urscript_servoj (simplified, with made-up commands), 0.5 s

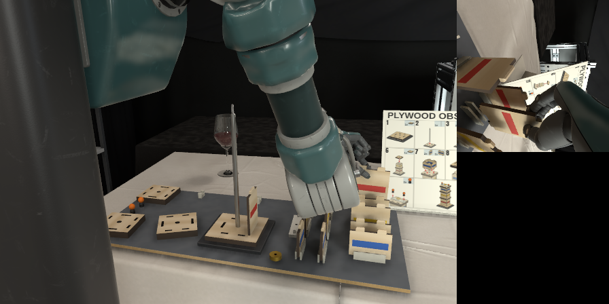R joints 22 13 -15 78 -31 -65 4, 623 -306 155, 0 -71 -71, 100 0 1, 2, tips 15 38 124, 24 55 125, 6 55 125, -10 40 61, -20 39 55. Torso joints 810. Base. Camera -337 -289 498, 90 33 -29, 33 -94 -5
servoj([0.3769, 0.2245, -0.2607, 1.3643, -0.5388, -1.1426, 0.0747])
rq_move(251)
set_thumb([0.015, 0.038, 0.124])
set_index([0.024, 0.055, 0.125])
set_middle([0.006, 0.055, 0.125])
set_ring([-0.010, 0.040, 0.061])
set_little([-0.020, 0.039, 0.055])
set_torso([0.810])
set_base([0.000, 0.000, 0.0000])

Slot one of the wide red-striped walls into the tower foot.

servoj([0.3869, 0.2288, -0.2534, 1.4208, -0.5168, -1.1946, 0.0287])
rq_move(255)
set_thumb([0.016, 0.048, 0.121])
set_index([0.023, 0.050, 0.123])
set_middle([0.006, 0.050, 0.123])
set_ring([-0.010, 0.041, 0.058])
set_little([-0.021, 0.040, 0.052])
set_base([0.000, 0.000, 0.0001])
